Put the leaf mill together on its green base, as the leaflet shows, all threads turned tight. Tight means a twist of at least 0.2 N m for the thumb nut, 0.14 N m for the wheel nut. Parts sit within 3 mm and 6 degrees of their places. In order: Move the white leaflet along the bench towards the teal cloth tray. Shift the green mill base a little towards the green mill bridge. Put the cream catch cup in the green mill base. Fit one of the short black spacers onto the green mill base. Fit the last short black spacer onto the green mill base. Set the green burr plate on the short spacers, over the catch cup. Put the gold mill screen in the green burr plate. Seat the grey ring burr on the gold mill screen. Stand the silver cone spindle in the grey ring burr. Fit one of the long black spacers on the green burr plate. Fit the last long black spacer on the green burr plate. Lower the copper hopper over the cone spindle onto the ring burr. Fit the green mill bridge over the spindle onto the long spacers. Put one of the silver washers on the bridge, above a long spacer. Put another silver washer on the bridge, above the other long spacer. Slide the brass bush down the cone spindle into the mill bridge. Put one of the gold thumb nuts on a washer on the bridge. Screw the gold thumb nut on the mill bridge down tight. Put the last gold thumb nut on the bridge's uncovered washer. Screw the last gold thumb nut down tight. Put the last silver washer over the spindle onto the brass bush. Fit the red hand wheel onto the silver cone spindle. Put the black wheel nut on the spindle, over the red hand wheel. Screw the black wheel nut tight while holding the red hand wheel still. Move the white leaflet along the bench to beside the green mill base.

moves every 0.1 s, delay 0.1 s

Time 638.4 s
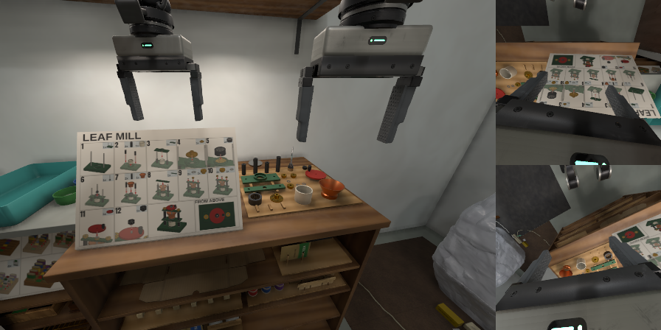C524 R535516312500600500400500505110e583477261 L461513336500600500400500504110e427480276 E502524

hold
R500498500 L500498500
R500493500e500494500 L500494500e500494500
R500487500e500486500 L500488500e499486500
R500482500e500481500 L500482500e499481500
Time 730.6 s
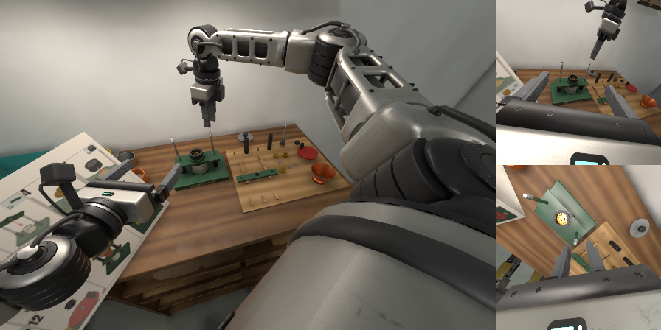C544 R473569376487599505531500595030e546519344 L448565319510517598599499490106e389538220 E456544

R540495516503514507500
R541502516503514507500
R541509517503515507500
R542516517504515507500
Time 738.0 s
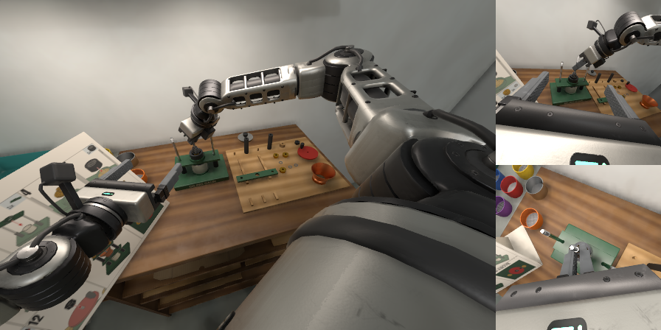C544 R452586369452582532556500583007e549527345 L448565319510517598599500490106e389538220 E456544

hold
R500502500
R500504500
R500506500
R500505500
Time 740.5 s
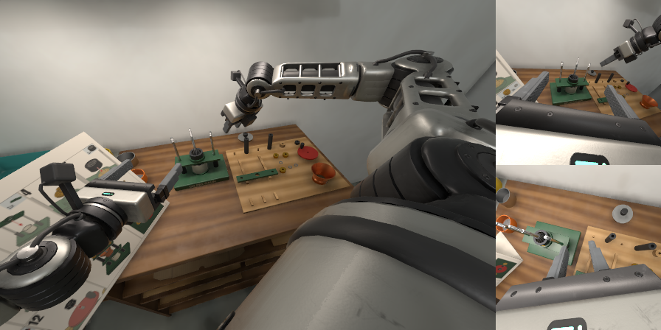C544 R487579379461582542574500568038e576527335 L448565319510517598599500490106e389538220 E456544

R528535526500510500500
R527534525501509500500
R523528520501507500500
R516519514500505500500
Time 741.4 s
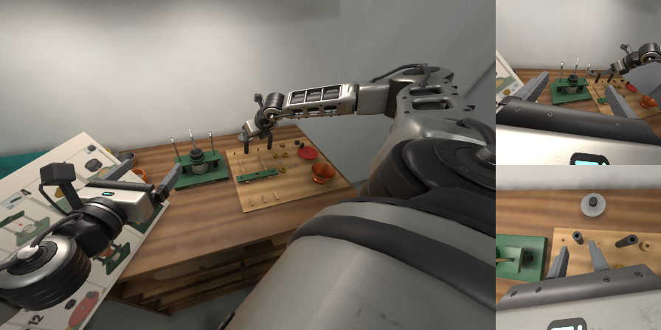C544 R502598393469582549584500554038e579531333 L448565319510517598599500490106e389538220 E456544

R498505503
R496511506
R494517510e486499509
R492520512
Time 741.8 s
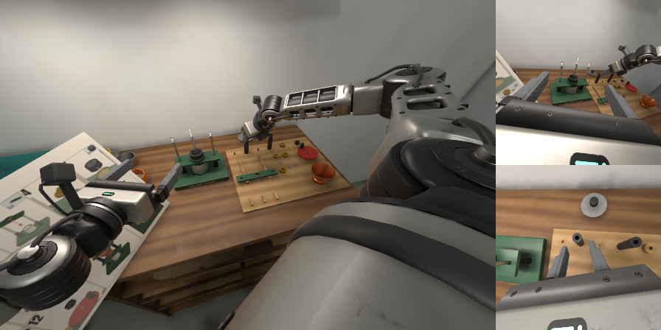C544 R501602394469582548584500554038e577532334 L448565319510517598599500490106e389538220 E456544

R492519511
R494516508
R496510506
R498506503
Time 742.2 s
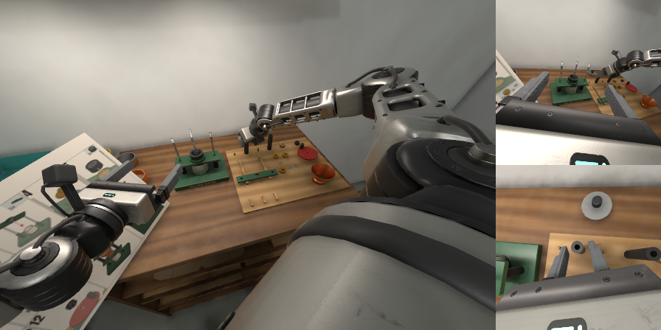C544 R497610399469582548584500554038e570533338 L448565319510517598599500490106e389539220 E456544

R500503502
hold
hold
R500500500500500500462
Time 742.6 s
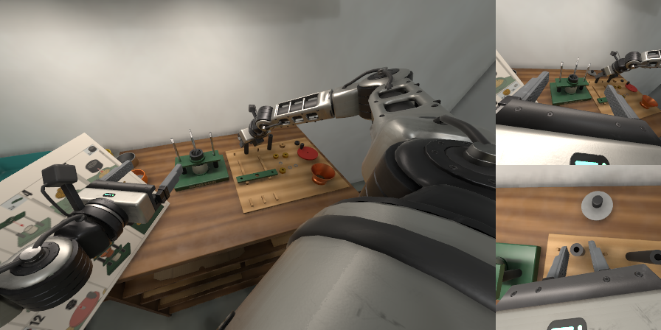C544 R497611400469582549584500554038e569534338 L448565319510517598599500490106e389539220 E456544

hold
hold
hold
R500498499
R499491499
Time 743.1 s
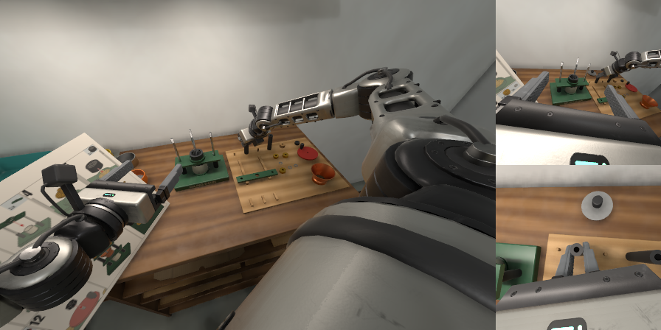C544 R497611400469582549584500554018e569534338 L448565319510517598599500490106e389539220 E456544

R498481498
R492473491500499500500
R485468483499498501500
R481465478500498500500
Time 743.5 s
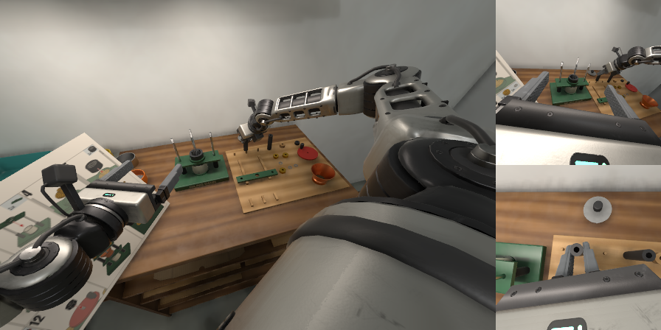C544 R495602397469582548584500554018e572532337 L448565319510517598599500490106e389539220 E456544

R479464475500497500500
R478465474500497500500e497489501 Le500501500
R477465474500497500500
R477464474500497500500
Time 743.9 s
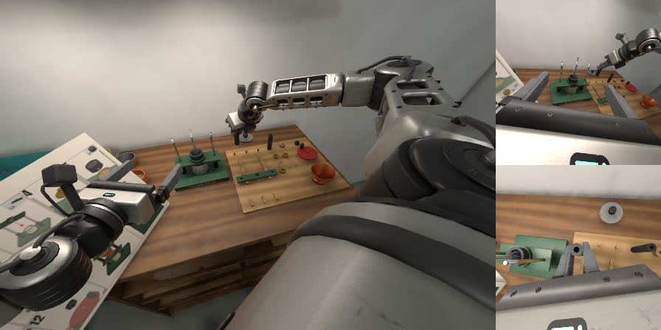C544 R487588387467582547582500557018e572528337 L448565319510517598599500490106e389539220 E456544

R477465473499497500500
R477465473499496500500
R478467475500497500500
R483473480500498500500
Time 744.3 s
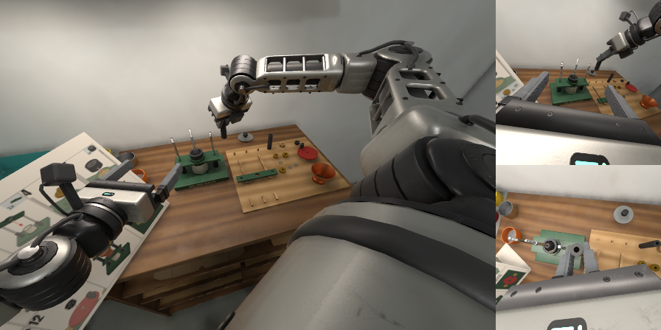C544 R477572375465582545579500561018e567524339 L448565319510517598599500490106e389538220 E456544

R488481486500498500500
R493491493
hold
hold
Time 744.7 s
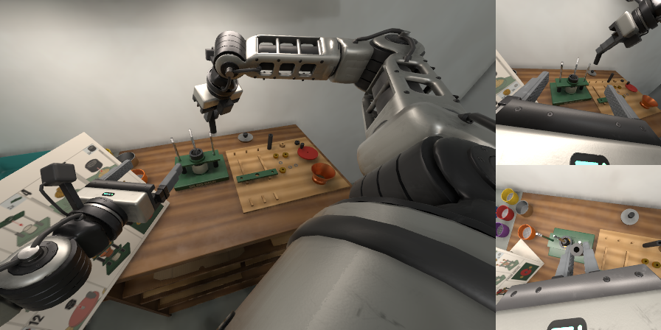C544 R471563369463582544577500563018e563521340 L448565319510517598599500490106e389538220 E456544

hold
R498501503
R495501507
R492502510e492495502
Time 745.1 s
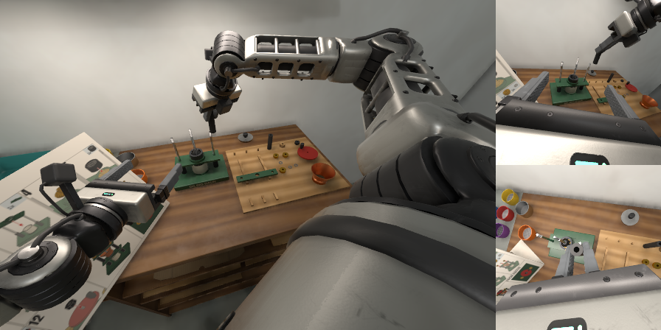C544 R470563370463582544577500563018e563521340 L448565319510517598599500490106e389538220 E456544

R491504512
R493506509
R497508504
R499506501
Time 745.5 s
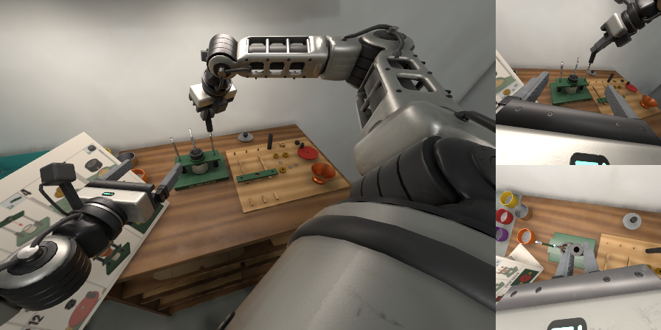C544 R467565374464582544577500563018e559520341 L448565319510517598599499490106e389538220 E456544

R500504500
R500503500
hold
hold
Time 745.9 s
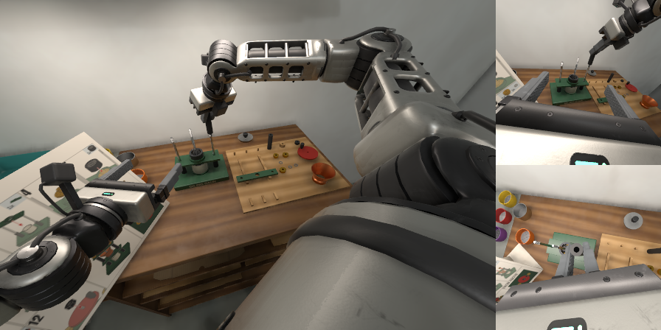C544 R467567374463582544577500563018e559520342 L448565319510517598599500490106e389538220 E456544

hold
R500506500
R500514500
R500524500
R500531500
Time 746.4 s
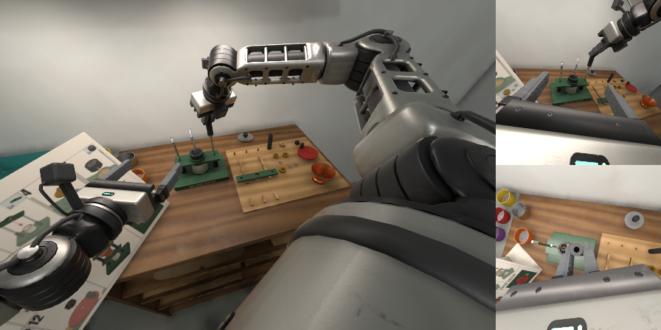C544 R467571374463582544577500563018e559522342 L448565319510517598599500490106e389538220 E456544

R500534500
R500533500
R500529500
R500523500
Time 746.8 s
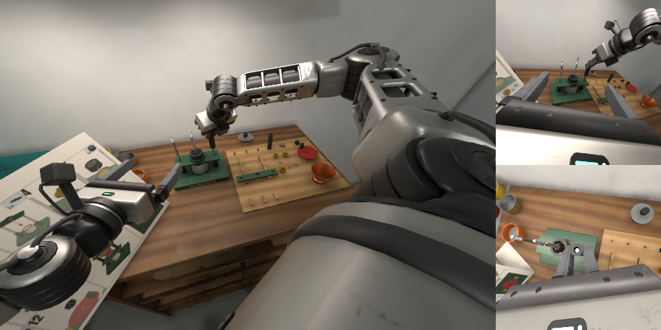C544 R467584374463582544577500563018e558526343 L448565319510517598599500490106e389538220 E456544

R500514500
R500507500
R500503500
R500501500500500500512
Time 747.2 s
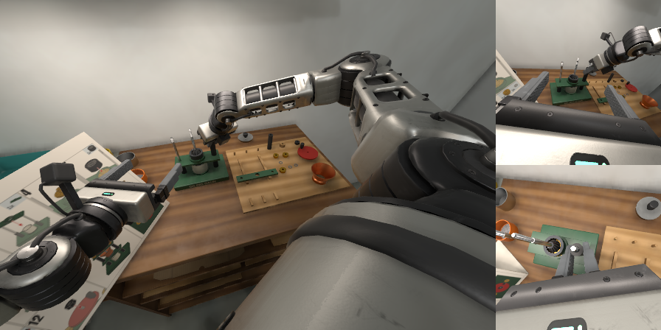C544 R467591374463582544577500564018e557529343 L448565319510517598599500490106e389538220 E456544

hold
R501499499
R504494496e503494499 Le500500500
R507489492
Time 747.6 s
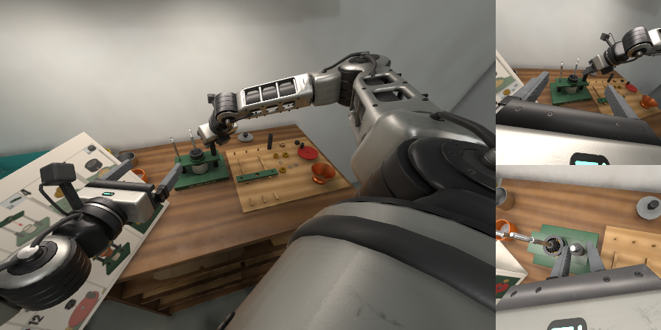C544 R467591374463582544577500564030e557529343 L448565319510517598599500490106e389538220 E456544

R511483488
R516479487
R521482492500502500500
R525490499500503499508
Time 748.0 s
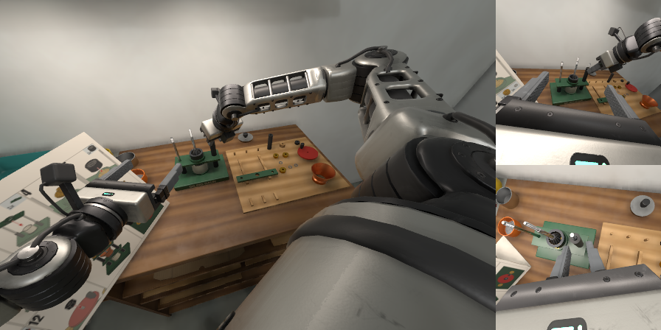C544 R473583369463582545577500563030e566526340 L448565319510517598599500490106e389538220 E456544

R530500509500504499500
R535507517500506500500
R539512523500507500500
R540513526500507500500
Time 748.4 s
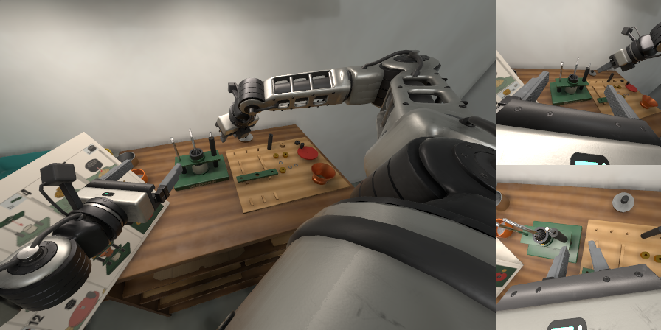C544 R485583372467582547581500558038e574528336 L448565319510517598599499490106e389538220 E456544

R541515527500507500500
R541515526500508500500
R541515526500508500500
R540515526500507500500
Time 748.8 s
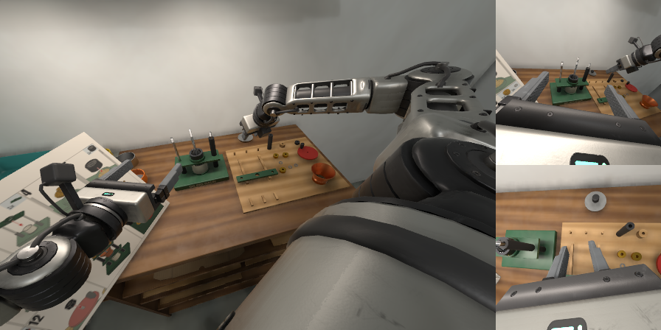C544 R503590384472582550587500549038e584531329 L448565319510517598599500490106e389538220 E456544

R541515526500507500500
R540514525500507500500
R532511520500506500500
R522508514500504500500
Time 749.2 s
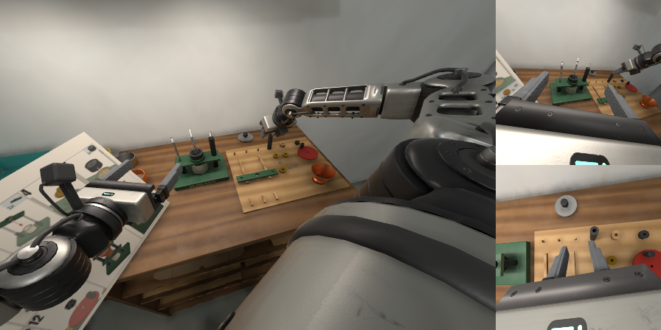C544 R521596395477582553592500539038e589532325 L448565319510517598599500490106e389538220 E456544

R511504507
R503501502
hold
hold
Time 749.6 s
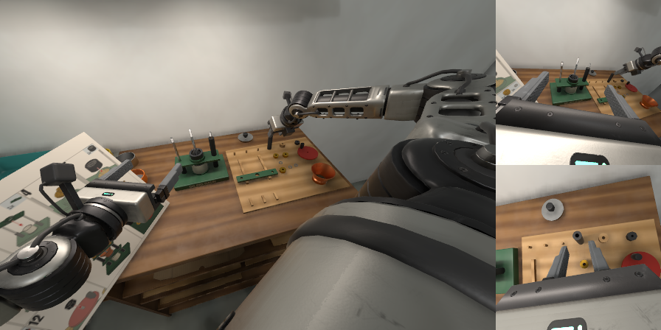C544 R527598399479582554593500536038e590532324 L448565319510517598599500490106e389538220 E456544

R498505503
R497511507
R495517511
R495520513500501500500
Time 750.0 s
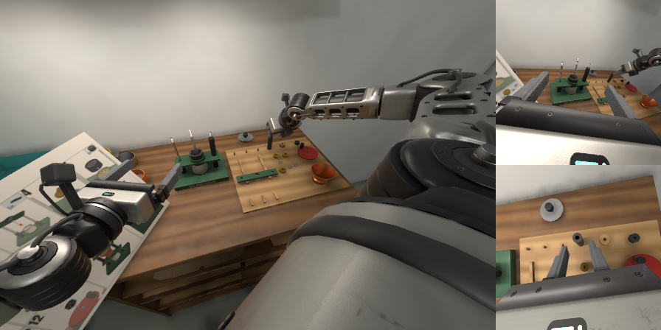C544 R526602401479582554593500536038e588532326 L448565319510517598599500490106e389538220 E456544

R495519512
R496515510
R497510507e490499508
R498506504
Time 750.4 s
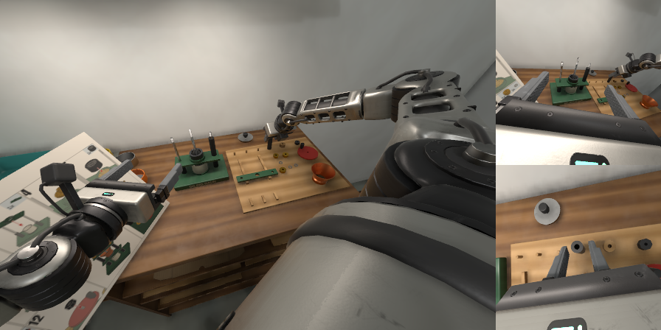C544 R524610407480582554594500535038e581533332 L448565319510517598599500490106e389539220 E456544

hold
hold
hold
R500500500500500500462
hold
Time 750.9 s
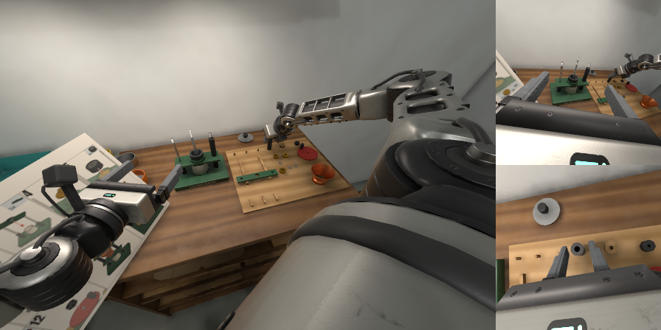C544 R524611407480582554594500535038e580533332 L448565319510517598599500490106e389539220 E456544

hold
hold
R500495500
R499485499
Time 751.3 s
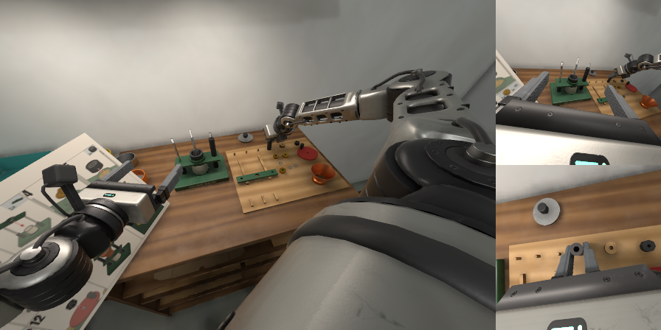C544 R524611407480582554594500535018e580533332 L448565319510517598599500490106e389539220 E456544

R492476495500499500500
R480471488
R472468483500498500500
R467468480
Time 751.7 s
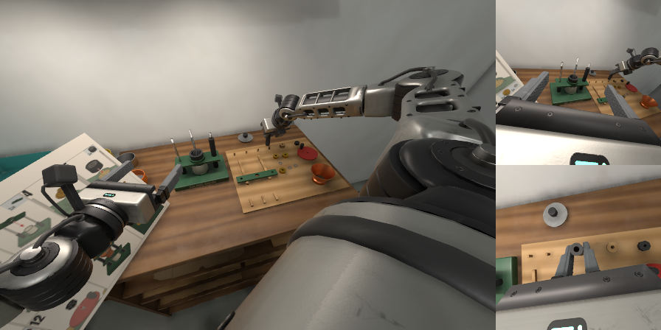C544 R520602404479582554593500536018e582532331 L448565319510517598599500490106e389539220 E456544

R465469479500498500500
R464469478500497500500
R464469478500497500500e486491509 Le499500500
R464469478500497500500
